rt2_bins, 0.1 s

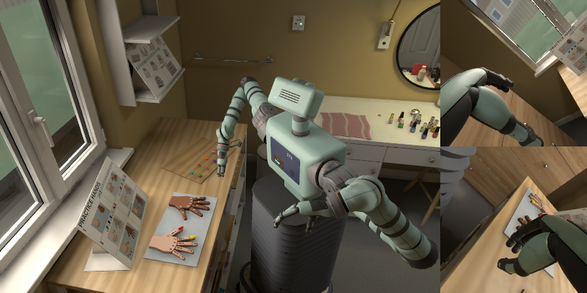R 206 -332 867, 2 2 -100, 69 72 3, 20, tips 13 23 105, 17 56 105, 3 55 105. L 356 363 1250, 38 -18 -91, -82 38 -42, 81, tips 13 10 103, 18 -89 104, 3 -90 105. Base. Camera 783 802 1930, -37 -73 -58, -88 47 -3

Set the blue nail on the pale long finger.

0 117 114 128 128 127 124 191 128 128 128 128 128 128 128 128 128 128 128 128 128 128 128 0 128 128 128 128 128 128 128 128 128 128 128 128
